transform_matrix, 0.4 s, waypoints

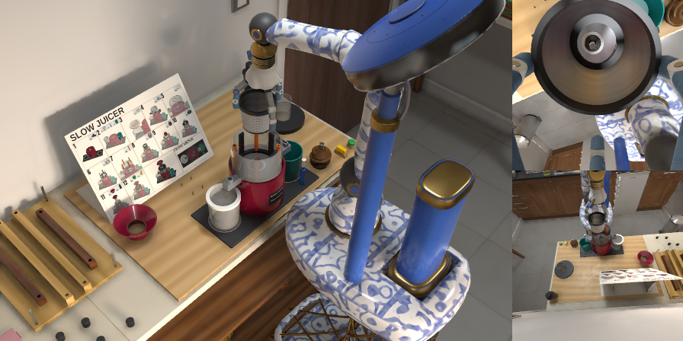R 367 59 376, 1 0 -100, -81 -58 -1, 128, tips 0 -71 146, 57 35 147, -67 39 147. Base. Camera -516 971 1433, 49 -50 -72, -71 -71 0
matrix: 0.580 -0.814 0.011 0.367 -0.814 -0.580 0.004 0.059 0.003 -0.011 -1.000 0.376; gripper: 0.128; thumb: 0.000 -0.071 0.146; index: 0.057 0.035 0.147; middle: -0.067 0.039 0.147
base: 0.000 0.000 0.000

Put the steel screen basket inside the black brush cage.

matrix: 0.583 -0.812 0.002 0.346 -0.812 -0.583 0.006 0.080 -0.004 -0.005 -1.000 0.309; gripper: 0.113; thumb: 0.000 -0.066 0.147; index: 0.052 0.029 0.148
